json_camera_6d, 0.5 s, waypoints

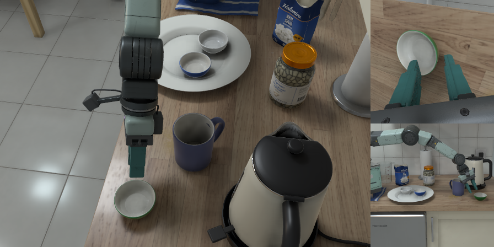R -99 84 753, -10 89 45, -19 -46 87, 35. Camera 717, 0 -62 -79
{"arm": {"position": [-0.099, 0.084, 0.753], "rotation": [-0.978, -0.003, -0.211, -0.186, -0.456, 0.870], "gripper": 0.035}}

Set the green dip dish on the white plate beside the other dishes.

{"arm": {"position": [-0.098, 0.117, 0.776], "rotation": [-0.997, -0.058, 0.046, 0.069, -0.487, 0.870], "gripper": 0.035}}
